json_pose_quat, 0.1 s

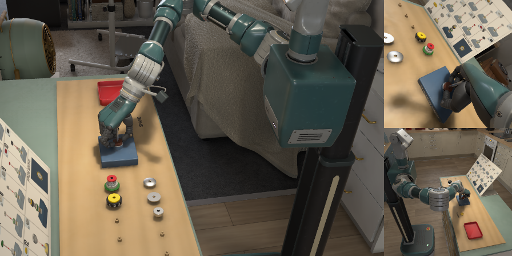R 513 -54 44, 0 0 -100, 82 58 0, 12, tips 17 26 106, 18 64 108, 6 43 74, -10 40 66, -21 39 59. Base. Camera 504 1054 894, -14 -80 -58, -99 13 7
{"arm": {"position": [0.513, -0.054, 0.044], "rotation": [0.000, -0.460, -0.888, 0.001], "gripper": 0.012, "thumb": [0.017, 0.026, 0.106], "index": [0.018, 0.064, 0.108], "middle": [0.006, 0.043, 0.074], "ring": [-0.010, 0.040, 0.066], "little": [-0.021, 0.039, 0.059]}, "base": [0.000, 0.000, 0.000]}

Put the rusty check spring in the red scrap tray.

{"arm": {"position": [0.514, -0.054, 0.050], "gripper": 0.000, "thumb": [0.018, 0.033, 0.104], "index": [0.018, 0.059, 0.105], "middle": [0.006, 0.043, 0.071], "ring": [-0.010, 0.040, 0.063], "little": [-0.021, 0.039, 0.057]}}
